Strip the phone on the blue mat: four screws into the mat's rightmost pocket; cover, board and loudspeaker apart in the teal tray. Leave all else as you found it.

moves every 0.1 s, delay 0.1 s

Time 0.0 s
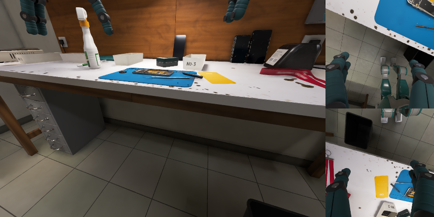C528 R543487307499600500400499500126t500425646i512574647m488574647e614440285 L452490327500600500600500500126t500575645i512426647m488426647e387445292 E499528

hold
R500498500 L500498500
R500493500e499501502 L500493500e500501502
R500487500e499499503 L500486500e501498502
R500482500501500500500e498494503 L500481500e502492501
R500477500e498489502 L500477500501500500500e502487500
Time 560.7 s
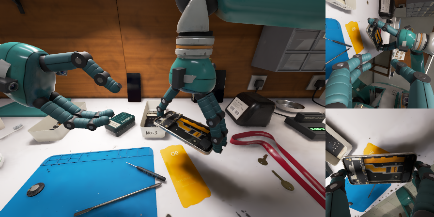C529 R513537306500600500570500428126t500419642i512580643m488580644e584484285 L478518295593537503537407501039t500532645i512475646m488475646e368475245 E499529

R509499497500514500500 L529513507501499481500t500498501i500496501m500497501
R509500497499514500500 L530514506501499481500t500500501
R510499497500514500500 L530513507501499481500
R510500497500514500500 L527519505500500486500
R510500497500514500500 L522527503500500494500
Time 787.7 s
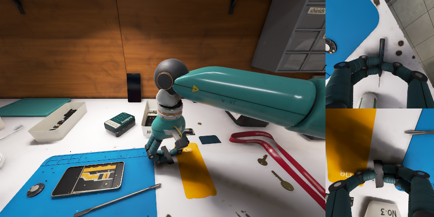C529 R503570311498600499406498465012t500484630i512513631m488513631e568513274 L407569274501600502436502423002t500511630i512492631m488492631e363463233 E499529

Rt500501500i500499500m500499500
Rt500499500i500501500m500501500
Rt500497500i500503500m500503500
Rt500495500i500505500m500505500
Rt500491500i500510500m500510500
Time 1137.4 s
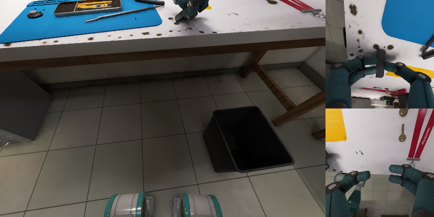C557 R562507330502600501597497523035t500473629i512526630m488526630e619466286 L518525326539590516458502591013t500517629i512487631m488487631e422485303 E500557

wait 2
L498500498
L496500497
L495500497
L494500497
L494500496
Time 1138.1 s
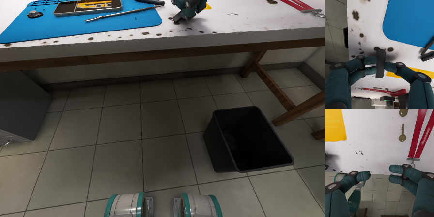C557 R562507330502600501597497523035t500473629i512526630m488526630e619466286 L517525325539590516458502591013t500517629i512487631m488487631e421485303 E500557

L495500496
L497500498
hold
hold
L501497501
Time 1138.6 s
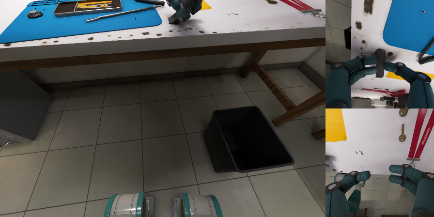C557 R562507330502600501597498523035t500473629i512526630m488526630e619466286 L515525324539591516458502591013t500517629i512487631m488487631e419486302 E500557

L501494501499501501500
L498490502498505505500
L494489503496509510500
L491490502495511512500
L488492502496511512500
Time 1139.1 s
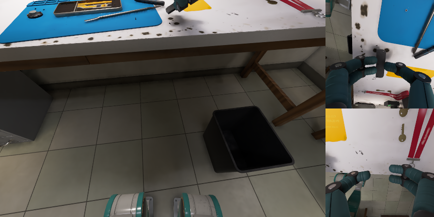C557 R562507330502600501597497523035t500473629i512526630m488526630e619466286 L513521324531595509467502594012t500517629i512487631m488487631e421481305 E500557

L486493502496512512500
L484493502496512512500
L483495503497511513500
L482496503498511513500
L482497502499511513500
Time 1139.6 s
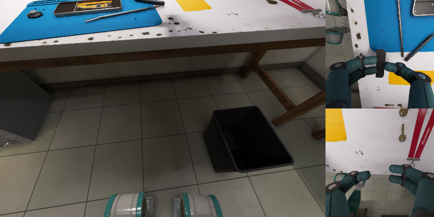C557 R562507330502600501597497523035t500473629i512526630m488526630e619466286 L504518325509600499487502599012t500517629i512487631m488487631e426472309 E500557

L481497502499512513500
L481499503500512513500e503481504
L481499503500511513500e504474505
L481500502501511513500e503475504
L482502502501511512500e504478503
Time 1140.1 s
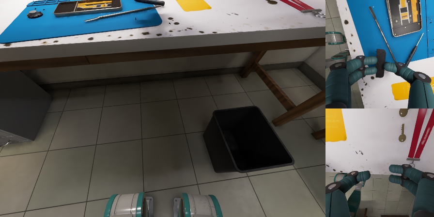C557 R562507330502600501597497523035t500473629i512526630m488526630e619466286 L493517327485599499509502600012t500517629i512487631m488487631e428463311 E500557

L483503501501511512500e505479502
L484503501502511513500e507480502
L486504501503512513500e509481502
L488506501503512512500e511483502
L490508501504512512500e513489502
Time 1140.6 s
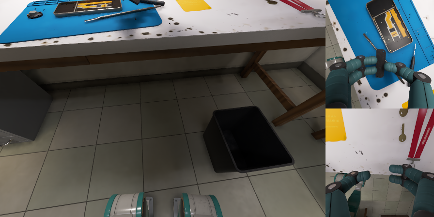C557 R562507330502600501597497523035t500473629i512526630m488526630e619466286 L484519328463593509530502595012t500517629i512487631m488487631e432452312 E500557

L492509500504511511500e515494502
L495506500503506507500e510496501
hold
L500500500500500500500
hold
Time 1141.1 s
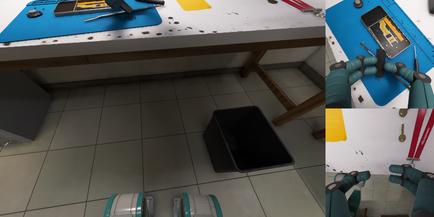C557 R562507330502600501597497523035t500473629i512526630m488526630e619466286 L481522329453586519541502591012t500517629i512487631m488487631e437447313 E500557

hold
L501502500
L501503500
L502503500
L502503500
hold
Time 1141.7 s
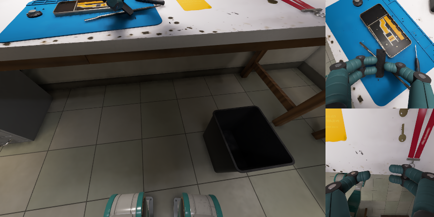C557 R562507330502600501597497523035t500473629i512526630m488526630e619466286 L482523328454587519541502591012t500517629i512487631m488487631e437448313 E500557

hold
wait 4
L501499499
hold
L500500500
hold
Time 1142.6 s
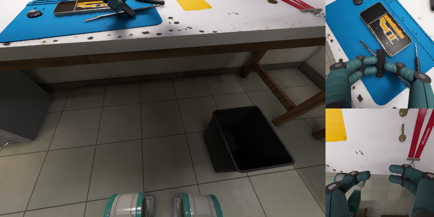C557 R562507330502600501597497523035t500473629i512526630m488526630e619466286 L482523328454587519541502591012t500517629i512487631m488487631e438448313 E500557

hold
L500501500
L500502500
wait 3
L502500499
L505500498
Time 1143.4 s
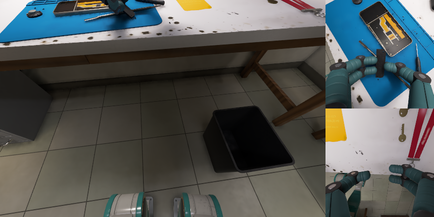C557 R562507330502600501597497523035t500473629i512526630m488526630e619466286 L482523328454587519541502591012t500517629i512487631m488487631e438449313 E500557

L506499498
L505499498
L505500497
L505500497
L505500498
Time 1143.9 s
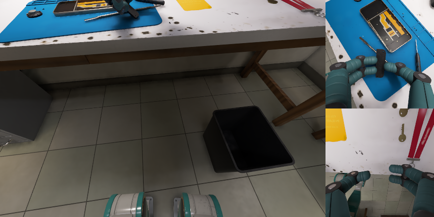C557 R562507330502600501597497523035t500473629i512526630m488526630e619466286 L484523327454587519541502591012t500517629i512487631m488487631e440449313 E500557

L505500498
L505500498
L505500498
L506500497e507497500
L505500497e507494500
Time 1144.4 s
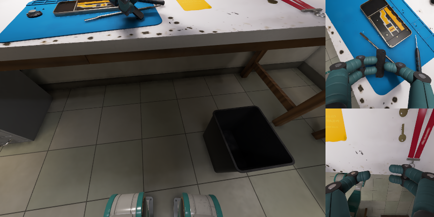C557 R562507330502600501597497523035t500473629i512526630m488526630e619466286 L487523326454587519541502591012t500517629i512487631m488487631e443449313 E500557

L503500499e504496500
Le501499500
hold
L500500500
hold
L499499500
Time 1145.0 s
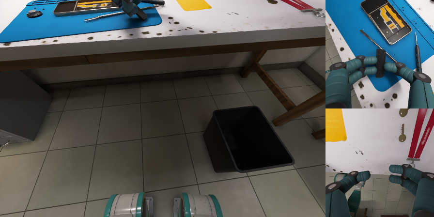C557 R562507330502600501597497523035t500473629i512526630m488526630e619466286 L489523325454587519541502591012t500517629i512487631m488487631e445448313 E500557

hold
L499498501
L498497501
L497495501
L497492501
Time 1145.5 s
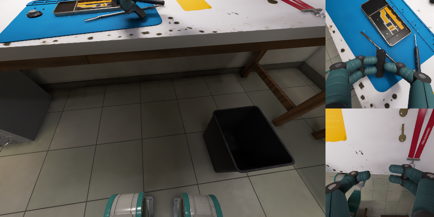C557 R562507330502600501597498523035t500473629i512526630m488526630e619466286 L488522325454587519541502591012t500517629i512487631m488487631e444447313 E500557

L497490502
L497491502
L497495501
L499498500
hold
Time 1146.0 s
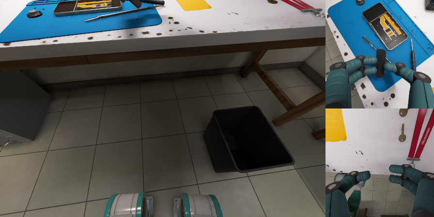C557 R562507330502600501597497523035t500473629i512526630m488526630e619466286 L486518326454587519541502591012t500517629i512487631m488487631e442445313 E500557

hold
L492500503
L483499506
L480498507
L482498506
L489499504
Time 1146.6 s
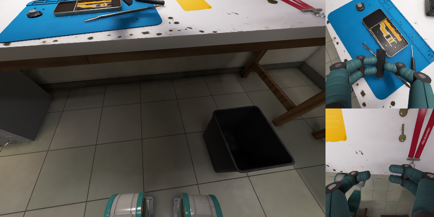C557 R562507330502600501597498523035t500473629i512526630m488526630e619466286 L481518328454587519541502591012t500517629i512487631m488487631e437444313 E500557

L496500502
hold
hold
L504505499500501500500
L509510498
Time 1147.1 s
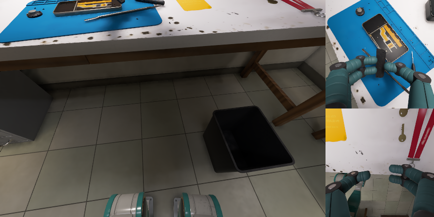C557 R562507330502600501597497523035t500473629i512526630m488526630e619466286 L478518329454587519541502591012t500517629i512487631m488487631e434444312 E500557

L511513498500501500500
L509512498500501500500
L506507498
L503503499
hold
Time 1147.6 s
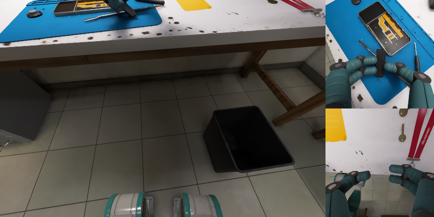C557 R562507330502600501597497523035t500473629i512526630m488526630e619466286 L483523328454587520543502590012t500517629i512487631m488487631e438447313 E500557

L501502500
hold
hold
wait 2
L500500499
L501500499
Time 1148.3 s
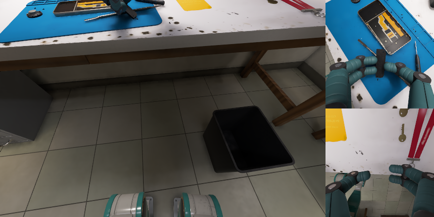C557 R562507330502600501597497523035t500473629i512526630m488526630e619466286 L483524328454587520543502590012t500517629i512487631m488487631e439448313 E500557

L502500499
L503500499
L504500498
L504500498
L504500498
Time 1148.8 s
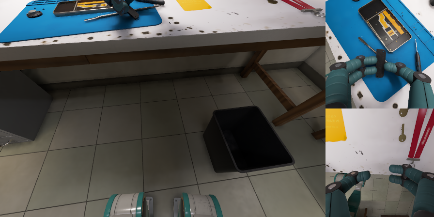C557 R562507330502600501597497523035t500473629i512526630m488526630e619466286 L484524327454587520543502590012t500517629i512487631m488487631e440448313 E500557

L505500498
L505500498
L505500498
L504500498
L504500498
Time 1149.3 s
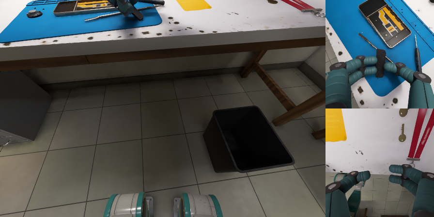C557 R562507330502600501597497523035t500473629i512526630m488526630e619466286 L487524326454587520543502590013t500517629i512487631m488487631e442448313 E500557

L505500498
L505500497
L504500498
L503500499
hold
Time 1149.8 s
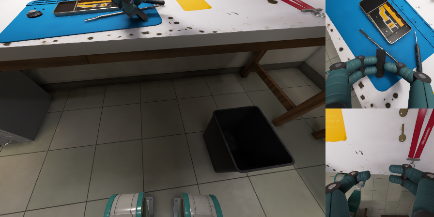C557 R562507330502600501597497523035t500473629i512526630m488526630e619466286 L489524325454587520543502590013t500517629i512487631m488487631e444449313 E500557

L500500500
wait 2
L498499501
L497497501
L495489502
L492482503e491485499
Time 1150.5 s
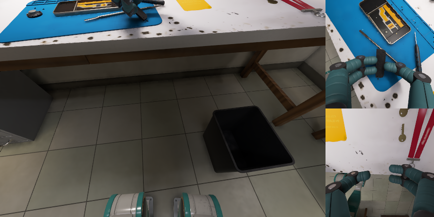C557 R562507330502600501597498523035t500473629i512526630m488526630e619466286 L489523325454587520543502590013t500517629i512487631m488487631e444448313 E500557

L485484503500494500500e489480498
L477491501500488500500e486481497
L475493500500486500500e482488497
L474494500500486500500e480494497
L474494500500486500500e478494496
